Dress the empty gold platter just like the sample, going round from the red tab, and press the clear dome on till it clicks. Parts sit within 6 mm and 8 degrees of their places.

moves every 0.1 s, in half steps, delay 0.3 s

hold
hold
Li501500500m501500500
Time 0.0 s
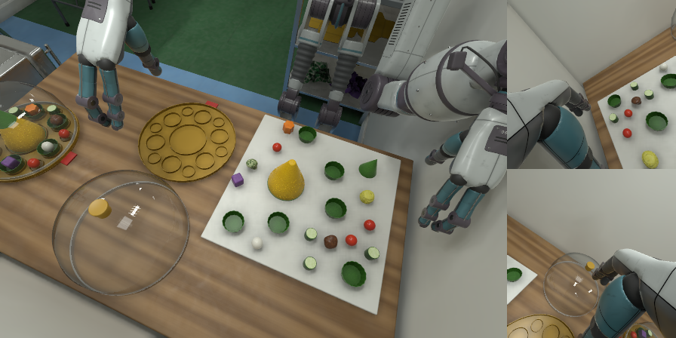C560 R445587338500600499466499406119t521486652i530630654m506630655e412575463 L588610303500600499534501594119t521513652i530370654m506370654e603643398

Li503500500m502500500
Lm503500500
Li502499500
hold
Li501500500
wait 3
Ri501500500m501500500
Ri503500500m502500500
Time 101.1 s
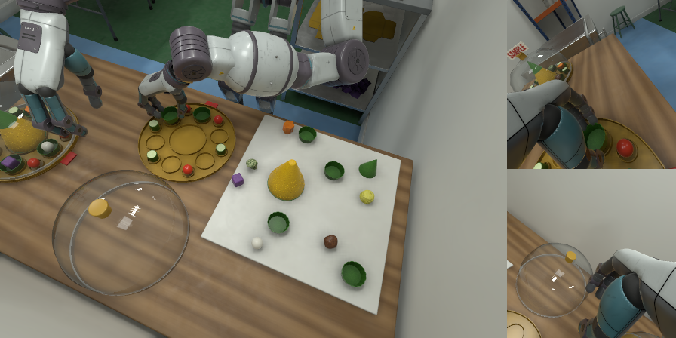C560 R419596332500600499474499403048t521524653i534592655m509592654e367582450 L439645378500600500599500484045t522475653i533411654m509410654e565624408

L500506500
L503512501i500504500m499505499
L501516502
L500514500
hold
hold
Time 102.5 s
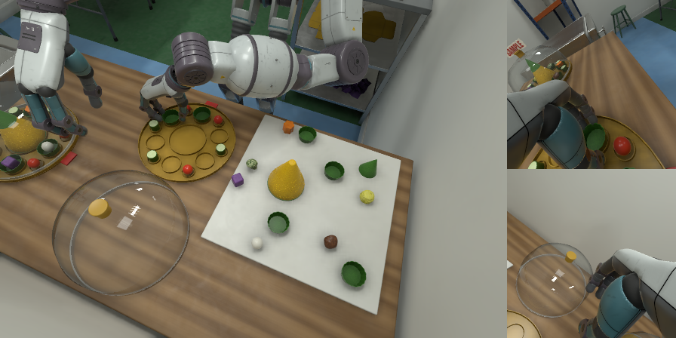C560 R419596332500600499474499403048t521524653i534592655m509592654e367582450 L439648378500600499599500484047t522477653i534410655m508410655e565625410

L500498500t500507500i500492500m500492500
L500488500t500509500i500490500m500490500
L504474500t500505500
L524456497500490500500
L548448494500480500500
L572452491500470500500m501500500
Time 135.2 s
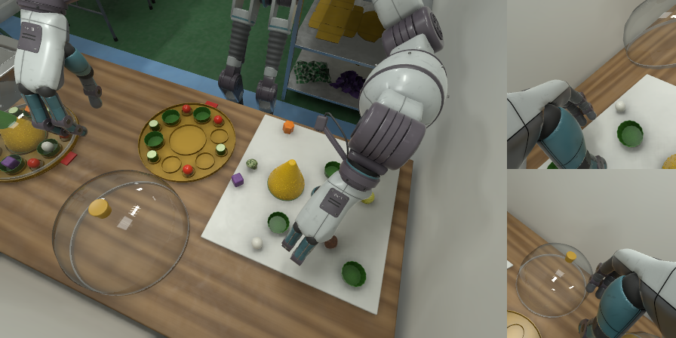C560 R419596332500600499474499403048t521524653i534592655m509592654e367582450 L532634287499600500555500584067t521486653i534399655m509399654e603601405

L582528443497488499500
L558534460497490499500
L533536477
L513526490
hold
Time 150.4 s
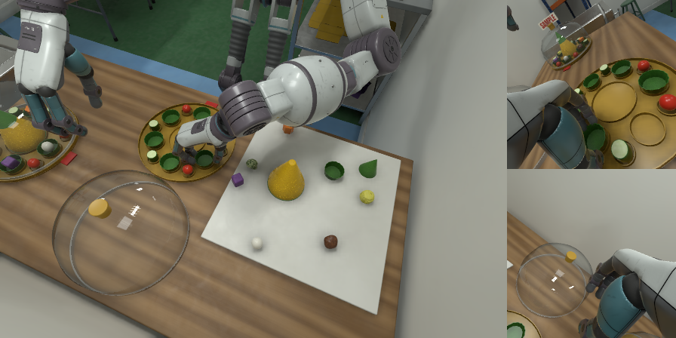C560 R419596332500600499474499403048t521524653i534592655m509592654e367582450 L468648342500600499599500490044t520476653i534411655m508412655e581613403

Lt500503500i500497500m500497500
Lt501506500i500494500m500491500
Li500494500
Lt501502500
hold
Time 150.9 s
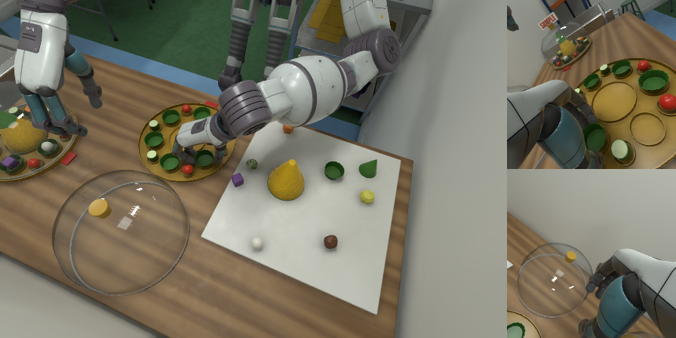C560 R419596332500600499474499403048t521524653i534592655m509592654e367582450 L468648342500600499599500490049t520478653i534408654m509409655e581613403

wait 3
L500488500
L500476500e505486490
L500464500
L500466500
L498476501
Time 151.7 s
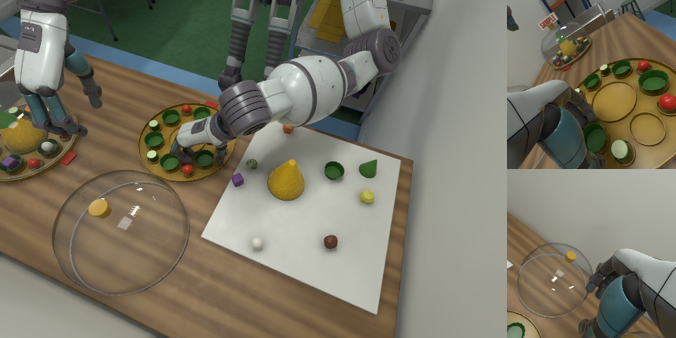C560 R419596332500600499474499403048t521524653i534592655m509592654e367582450 L468648342500600499599500490060t521483653i534402654m509401655e581613403

hold
hold
hold
Le491512505
Le477530516
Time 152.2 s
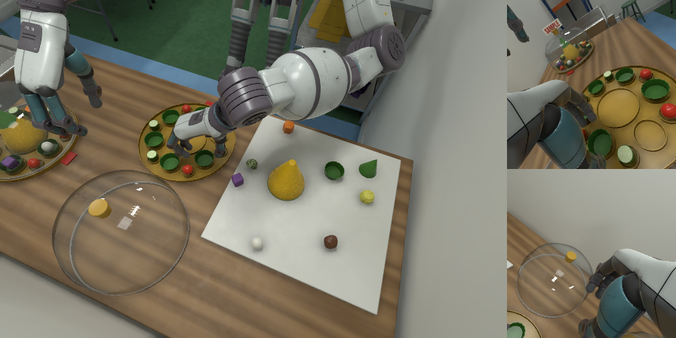C560 R419596332500600499474499403048t521524653i534592655m509592654e367582450 L468641342500600499599500490060t521483653i534402654m509401655e582610401

Le465544524
Le458548528
Le454548528
L500500500e461538524
hold
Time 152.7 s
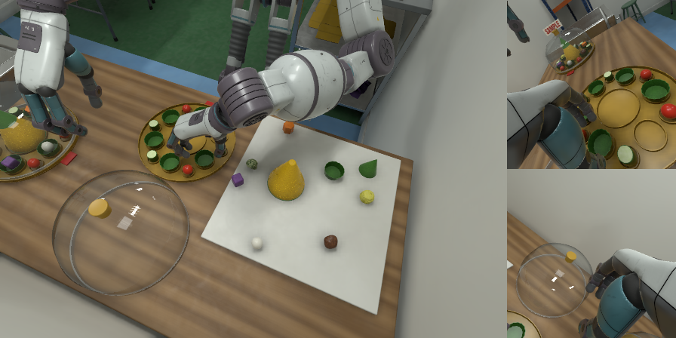C560 R419596332500600499474499403048t521524653i534592655m509592654e367582450 L468641342500600499599500490060t521483653i534402654m509401655e578615404

L502500499
hold
hold
hold
L508494502500496500500t500502500i500498500m501499500
L522488505500492500500t500503500i500496500m501497500
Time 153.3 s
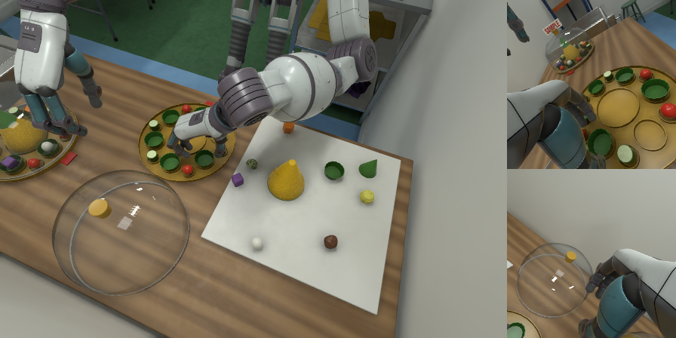C560 R419596332500600499474499403048t521524653i534592655m509592654e367582450 L468641342500600499599500490060t521483653i534402654m509401655e571622408

L548482513500486500500
L572480522500478500500
L591480534500472500500
L599480543500468500500
L603482545502468499500
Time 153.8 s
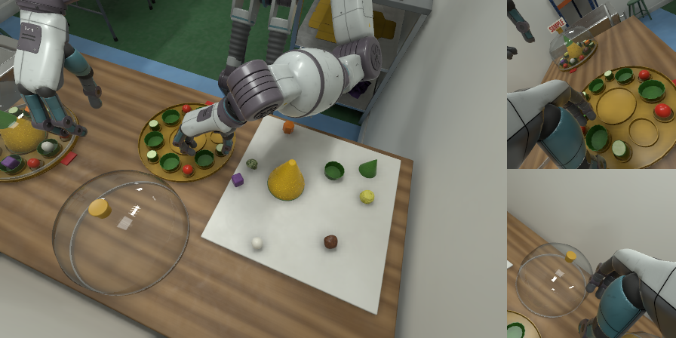C560 R419596332500600499474499403048t521524653i534592655m509592654e367582450 L474638343500600499600500497066t521485653i534399654m509399655e576622410

L603482542503466501500e596502568
L605484534502466499500e591498569
L606486524500466500500e587492569
L609484506500464500500e581482560
L610486489502464499500e570480553
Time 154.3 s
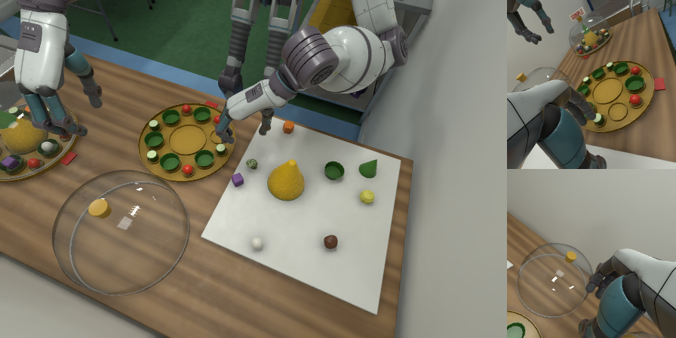C560 R419596332500600499474499403048t521524653i534592655m509592654e367582450 L499634353499600499597501525066t521485653i534399654m509399655e600624424

L606488470502464499500
L602492456502464499500
L598496445502466499500
L596500439501466497500
L594510438499468498500e518492515
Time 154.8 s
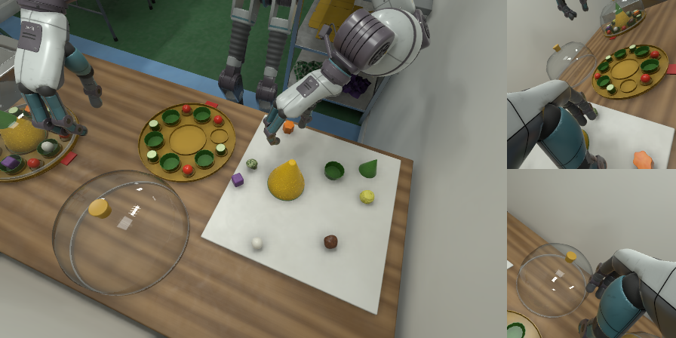C560 R419596333500600499474499403048t521524653i534592655m509592654e367582450 L526630352499600499585501553066t521485653i534399654m510398655e619620439

L591520442499468498500e513500518
L579540457499472498500e508508525
L564552470499478498500
L537558487499488498500
L514550496499494498500
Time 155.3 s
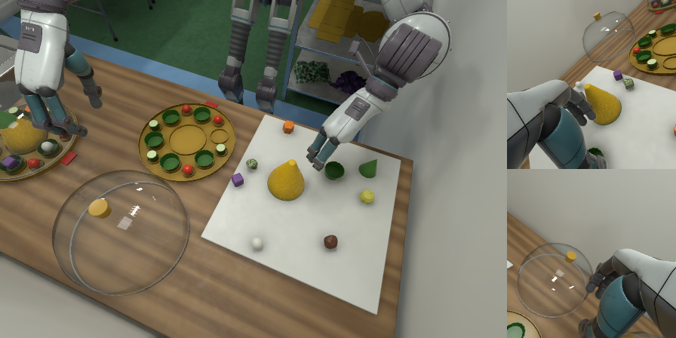C560 R419596332500600499474499403048t521524653i534592655m509592654e367582450 L550632337499600500566500575066t521485653i534399654m509398655e625617444

L500532500
hold
hold
hold
hold
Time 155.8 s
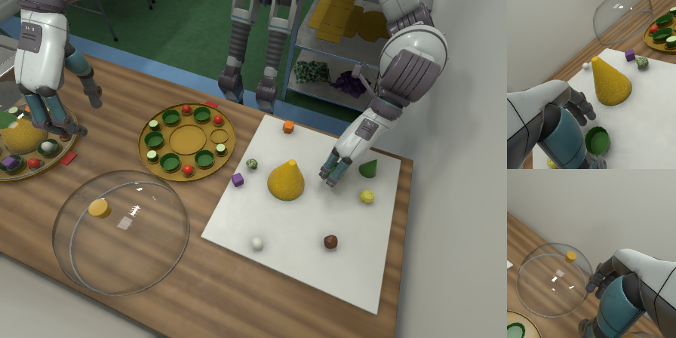C560 R419596332500600499474499403048t521524653i534592655m509592654e367582450 L556643334500600500560500580066t521485653i534399654m510398655e626620449

L500500500
L500502500t500497500i500502500m500502500
L500510500t500494500i500505500m500505500
L502518499i500505500m500505500
L502522499t500496500i500505500m500505500
L502518499t500496500i500505500m500506500
Li500505500m500506500
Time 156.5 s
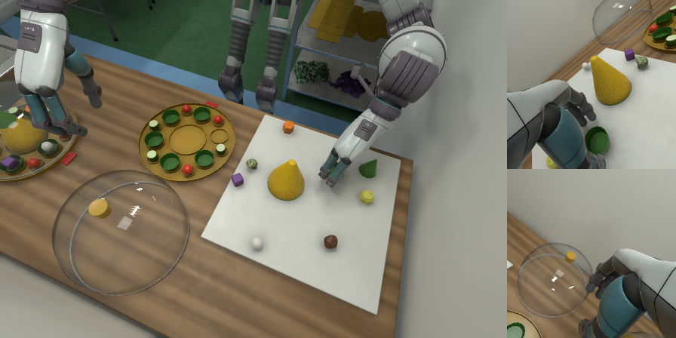C560 R419596332500600499474499403048t521524653i534592655m509592654e367582450 L556644334500600500560500580059t521481653i534402654m509402655e626620450

L500504500t500497500i500505500m500506500
Lt500496500i500504500m500502500
Lt500501500i500504500m500500499
Lt500498500i499500500m500502499
Lt501493499i499502500m499505499
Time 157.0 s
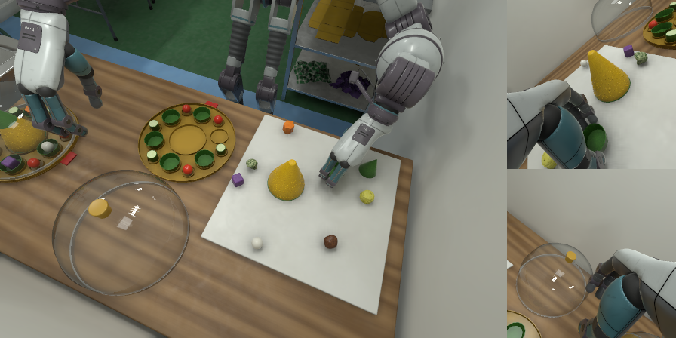C560 R419596332500600499474499403048t521524653i534592655m509592654e367582450 L556647334500600500560500580048t521478653i534409654m509410655e625621451

Lt501487498i499503499m499506499
L500494500i500505499m500506499
L498482501t501488498i500506499m500507498
L485464509
L460452522500502500500t500489498
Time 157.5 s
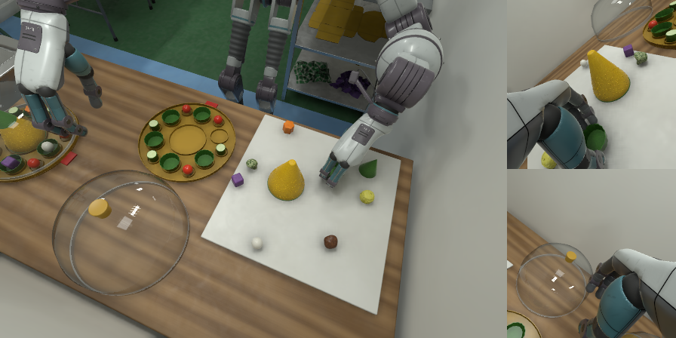C560 R419596332500600499474499403048t521524653i534592655m509592654e367582450 L556647334500600500560500580045t522476653i533410654m509411654e625621451

L433452541e487506489
L416464554500502500500e478516495
L406476565500504500500e473524498
L402484567
L399490564
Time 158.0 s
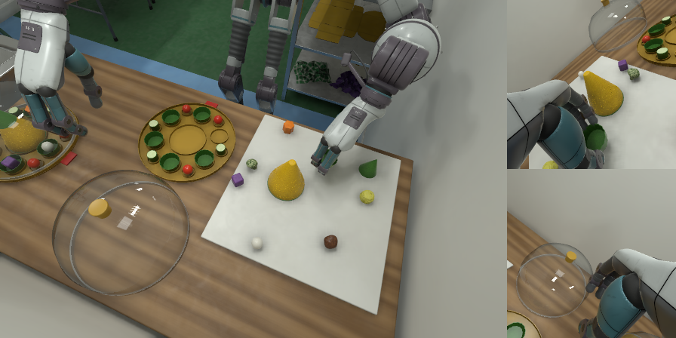C560 R419596332500600499474499403048t521524653i534592655m509592654e367582450 L547638340500600500560500580044t521476653i534411654m509411654e625621448

L396492556501502502500
L391496548501504502500
L389498537
L385502526500504500500e419536463
L384504517500504500500e408534460
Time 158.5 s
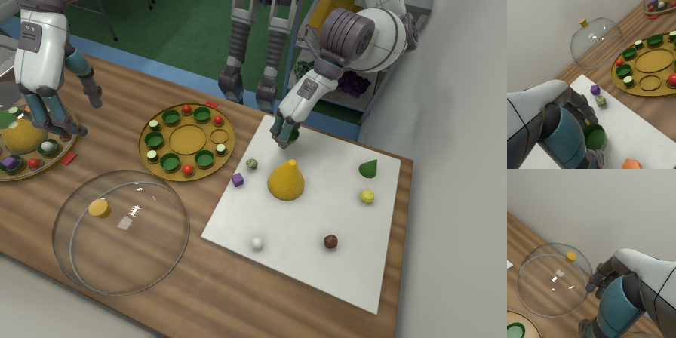C560 R419596332500600499474499403048t521524653i534592655m509592654e367582450 L522635355500600499562501578044t521476653i534411654m509411654e616627447

L381508512501504502500
L381512509
L393524509500502500500
L410532510500504500500
L435538509
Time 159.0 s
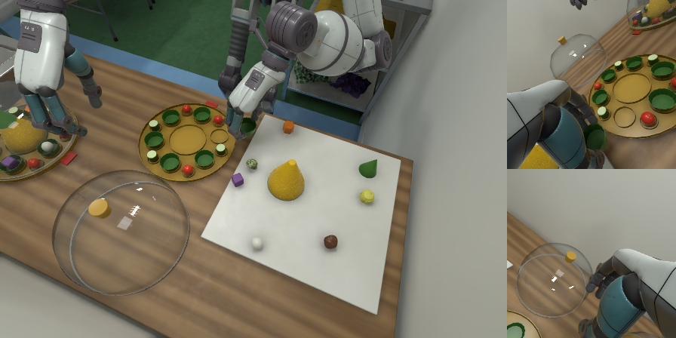C560 R419596332500600499474499403048t521524653i534592655m509592654e367582450 L493636361500600500564500576044t521476653i534411654m509411654e596635438

L465538507
L489530505
L499516503
L502504499
hold
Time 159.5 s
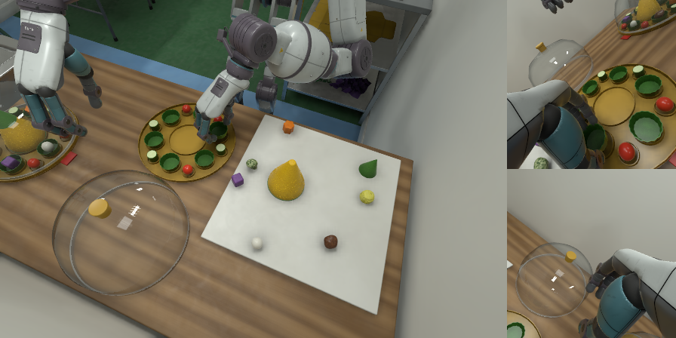C560 R419596332500600499474499403048t521524653i534592655m509592654e367582450 L476644363500600500566500575044t521476653i534411654m509411654e581640435

hold
L500506500
L500512500
L501516502
L500514500
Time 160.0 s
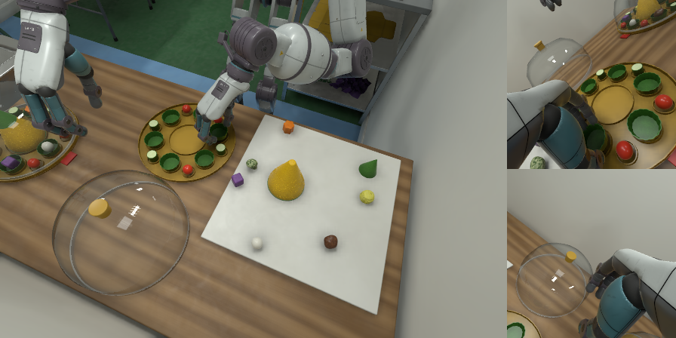C560 R419596332500600499474499403048t521524653i534592655m509592654e367582450 L476645363500600500566500575044t521476653i534411654m509411654e582641437

L500510500
hold
hold
Lt499492499i499503499m500505499
L500500500500498500500t500497500i500501500m500502500
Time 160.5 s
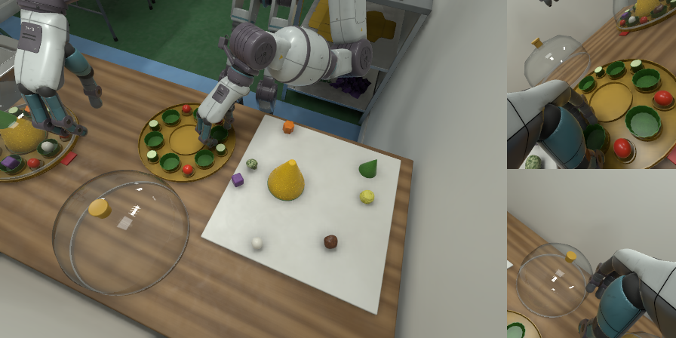C560 R419596332500600499474499403048t521524653i534592655m509592654e367582450 L476648363500600500566500575044t521476653i534411654m509411654e582641438

Lt500501500i500499500m500499500
hold
Li500499500m500499500
L500500500500498500500t500501500i500499500m500499500
Lt500503500i500497500m500497500
L500498500t500505500i500493500m500493500
L500486500
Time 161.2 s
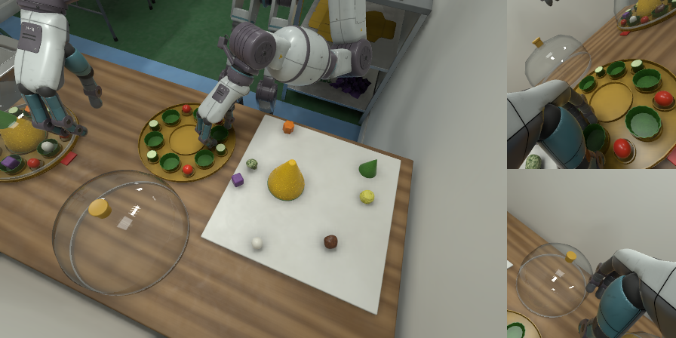C560 R419596332500600499474499403048t521524653i534592655m509592654e367582450 L476648363500600500565500576048t521478653i534410654m509409654e582641438

L501472495t500501500i500497500m500497500
L511456472500502500500
L520452448
L524458439500502500500
L518474449
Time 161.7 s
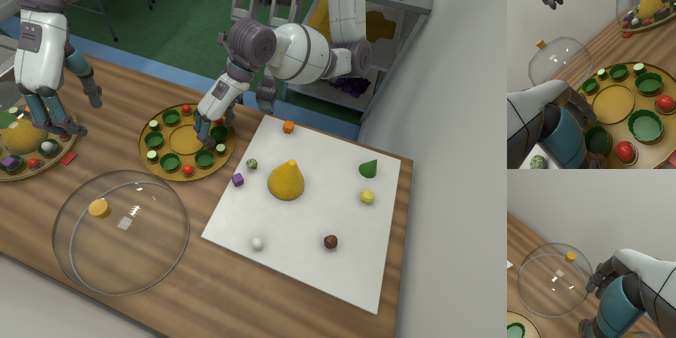C560 R419596332500600499474499403048t521524653i534592655m509592654e367582450 L476644363500600500564500576059t521482653i534403654m509403654e582641437

L512488469
hold
L500498500
hold
L500500500
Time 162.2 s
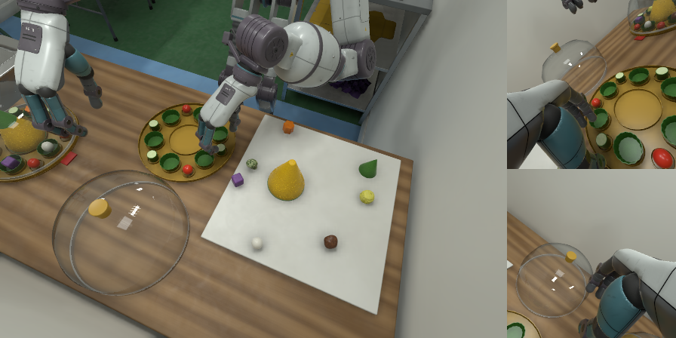C560 R419596332500600499474499403048t521524653i534592655m509592654e367582450 L481637351500600500566500576058t521482653i534403654m509403654e581636429

Lt500501501i499498501m500501500
Lt500507502i497490502m499511496
Lt500519501i494480501m498531476
Lt501526499i494474498m499538453
Lt501523497i493483498m501526449
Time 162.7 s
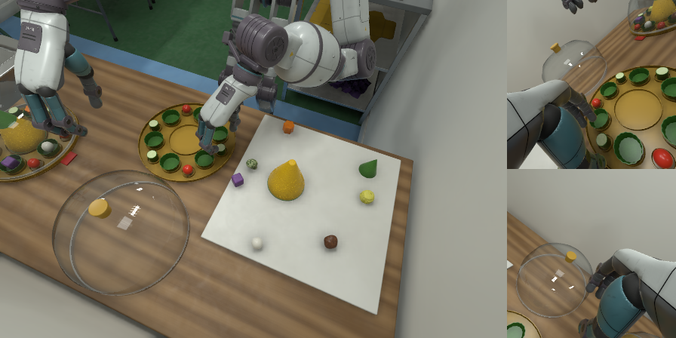C560 R419596332500600499474499403048t521524653i534592655m509592654e367582450 L481637351500600500565500576060t521483654i533401655m509404654e581636429

Li493489497
hold
Li498498499m500501496
Lt500501500
hold
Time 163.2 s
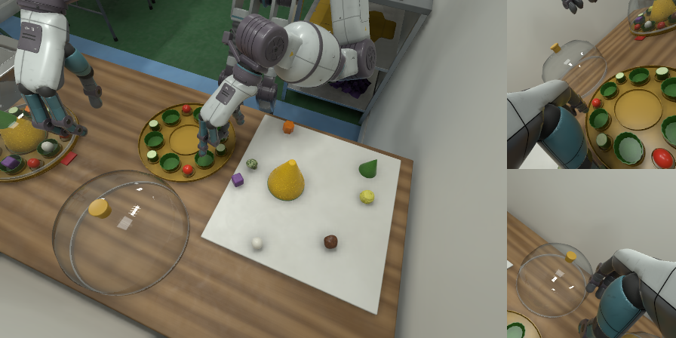C560 R419596332500600499474499403048t521524653i534592655m509592654e367582450 L481637351500600500565500576083t522512652i523373654m508445596e581636429

hold
L501500495t500493502i500502501
L504498488t500490501i500506501
L509496476t500489501i500509501
L513496464500498500500t500491500i500509501
L518494449500496500500t500491500i500509500
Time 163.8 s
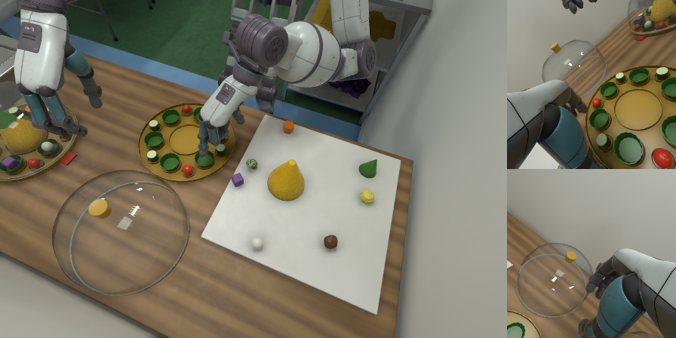C560 R419596332500600499474499403048t521524653i534592655m509592654e367582450 L481637351500600500565500576083t522512652i522373654m508446593e581636428

L523492437500496500500t500490500i500510500
L526490431498496501500t500490500i500510500
L527492429498496501500t500491496i500510495
L526490428500496500500t501490489i501510489
L526490428500496500500t502490485i502509485
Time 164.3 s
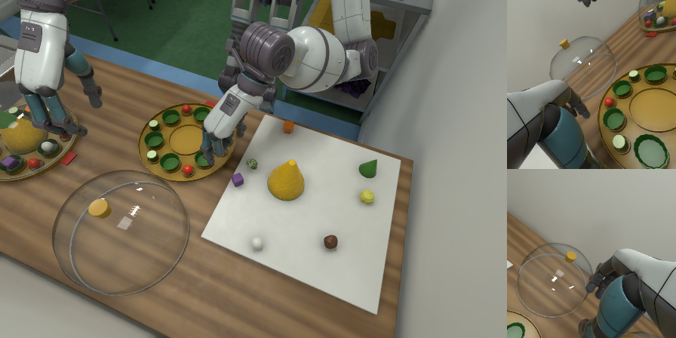C560 R419596332500600499474499403048t521524653i534592655m509592654e367582450 L484635341500600500564500577057t522495653i522389655m508446593e581633424

L525490426498494501500t501494488i502508486
L526492428497494499500t501495490i501504492
L526490428t500495494i501504496
L526490428497496499500t500495496i499498505m500500499
L526494428500496500500t500501500i500502500
